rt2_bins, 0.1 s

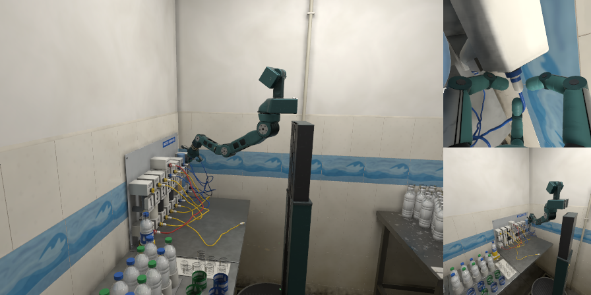R 599 -466 325, 7 -71 -70, -79 -47 40, 33, tips 0 -23 137, 21 12 136, -23 13 137. Base. Camera 248 1632 849, 6 -98 -20, -100 -7 1

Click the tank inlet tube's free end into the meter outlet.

0 124 132 132 128 128 128 197 128 128 128 128 128 128 128 128 128 128 128 128
